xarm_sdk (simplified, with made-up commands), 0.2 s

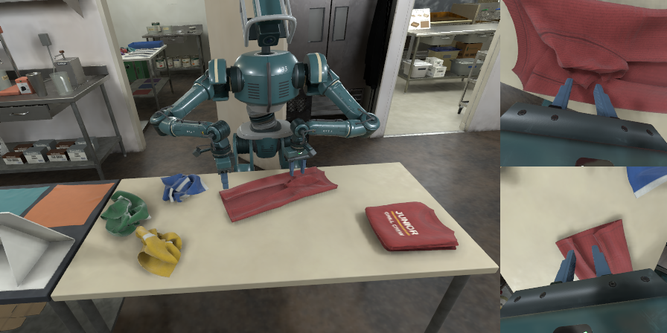R 459 -201 924, 1 0 -100, -99 -17 -1, 31. L 302 102 846, -1 0 -100, 25 -97 0, 40. Base. Camera 1312 -120 1524, -85 2 -53, 5 100 -5
right.set_servo_cartesian([459.4, -201.1, 924.2, -179.3, 0.0, -80.2])
right.set_gripper_position(239)
left.set_servo_cartesian([302.0, 101.7, 845.9, -179.9, 0.5, 14.4])
left.set_gripper_position(312)
base.move(0.0, 0.0, 0.0)

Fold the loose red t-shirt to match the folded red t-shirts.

right.set_servo_cartesian([459.5, -201.0, 924.2, -179.3, 0.0, -80.2])
left.set_servo_cartesian([302.6, 100.7, 840.0, -179.9, 0.5, 14.4])
base.move(-0.2, 0.0, 0.0)
